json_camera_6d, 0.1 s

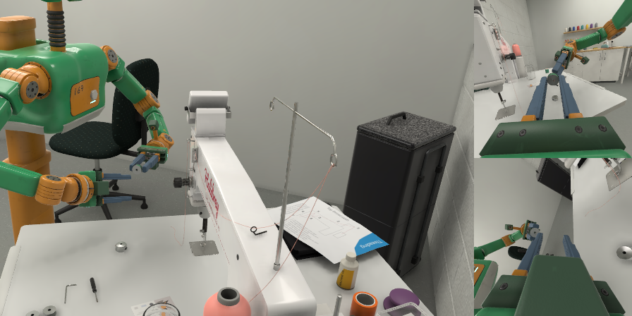R -282 76 1193, 49 4 87, 4 100 -7, 42. L -264 25 1268, -14 31 -94, -99 -11 11, 24. Camera 1451, 7 -92 -39
{"right": {"position": [-0.282, 0.076, 1.193], "rotation": [0.869, -0.070, -0.491, 0.043, 0.997, -0.065], "gripper": 0.042}, "left": {"position": [-0.264, 0.025, 1.268], "rotation": [0.069, -0.945, -0.318, -0.988, -0.108, 0.106], "gripper": 0.024}}

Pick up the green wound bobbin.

{"right": {"position": [-0.286, 0.093, 1.182], "rotation": [0.864, -0.245, -0.441, 0.141, 0.957, -0.254], "gripper": 0.042}, "left": {"position": [-0.265, 0.011, 1.263], "rotation": [0.020, -0.905, -0.425, -0.985, -0.090, 0.146], "gripper": 0.000}}
